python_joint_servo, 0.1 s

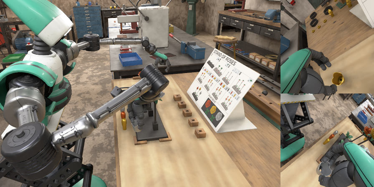R joints 87 75 -61 107 126 -94 -70, 410 -267 181, 0 0 -100, -28 96 0, 30, tips 15 25 124, 24 70 125, 6 69 125, -10 42 59, -22 41 53. L joints 102 65 -94 70 85 -50 11, 651 465 88, 0 0 -100, -100 -6 0, 43, tips 15 -18 125, 24 -76 126, 6 -76 125, -10 -40 66, -21 -39 59. Torso joints 189. Base. Camera 360 -895 598, 9 89 -44, 99 -12 -4
right.servo_j([1.513, 1.315, -1.072, 1.860, 2.204, -1.634, -1.218])
right.gripper.move(0.030)
right.move_thumb(0.015, 0.025, 0.124)
right.move_index(0.024, 0.070, 0.125)
right.move_middle(0.006, 0.069, 0.125)
right.move_ring(-0.010, 0.042, 0.059)
right.move_little(-0.022, 0.041, 0.053)
left.servo_j([1.774, 1.129, -1.642, 1.218, 1.477, -0.874, 0.193])
left.gripper.move(0.043)
left.move_thumb(0.015, -0.018, 0.125)
left.move_index(0.024, -0.076, 0.126)
left.move_middle(0.006, -0.076, 0.125)
left.move_ring(-0.010, -0.040, 0.066)
left.move_little(-0.021, -0.039, 0.059)
torso.move(0.189)
base.move(0.000, 0.000, 0.000)

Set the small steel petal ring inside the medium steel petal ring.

right.servo_j([1.642, 1.183, -1.106, 1.794, 2.195, -1.636, -1.064])
right.gripper.move(0.015)
right.move_thumb(0.015, 0.030, 0.123)
right.move_index(0.023, 0.067, 0.124)
right.move_middle(0.006, 0.067, 0.124)
right.move_ring(-0.011, 0.042, 0.059)
right.move_little(-0.021, 0.040, 0.054)
left.servo_j([1.775, 1.130, -1.641, 1.218, 1.478, -0.875, 0.192])
